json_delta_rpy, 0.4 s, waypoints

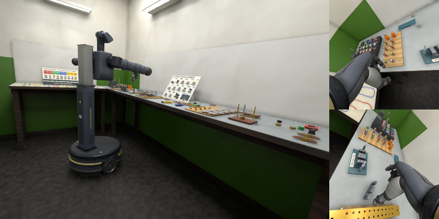R 543 9 969, 2 2 -100, 62 78 3, 70, tips 15 -12 123, 16 104 124, 7 44 74, -10 40 66, -22 39 59. L 456 395 1028, 0 -1 -100, -99 -14 0, 19, tips 15 -23 124, 15 -71 125, 7 -44 75, -10 -40 66, -22 -39 60. Base. Camera -948 -1437 1025, 83 52 -19, 54 -84 8

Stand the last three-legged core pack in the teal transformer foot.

{"right": {"position": {"x": 3.9, "y": -13.7, "z": -65.3}, "rotation": {"roll": -0.3, "pitch": -0.2, "yaw": -2.2}, "grip": 0.74, "thumb": {"thumb_x": 0.0, "thumb_y": -0.7, "thumb_z": 0.1}, "index": {"index_x": 0.2, "index_y": 1.1, "index_z": -0.9}, "middle": {"middle_x": 0.0, "middle_y": 0.0, "middle_z": 0.1}, "ring": {"ring_x": 0.0, "ring_y": 0.0, "ring_z": 0.1}, "little": {"little_x": 0.6, "little_y": 0.0, "little_z": -0.7}}, "left": {"position": {"x": -0.1, "y": 0.3, "z": -0.3}, "thumb": {"thumb_x": -0.1, "thumb_y": -0.1, "thumb_z": 0.0}, "index": {"index_x": -0.2, "index_y": -0.3, "index_z": 0.0}, "middle": {"middle_x": 0.0, "middle_y": 0.1, "middle_z": 0.0}, "ring": {"ring_x": -0.1, "ring_y": -0.2, "ring_z": 0.3}, "little": {"little_x": 0.1, "little_y": 0.0, "little_z": 0.1}}}
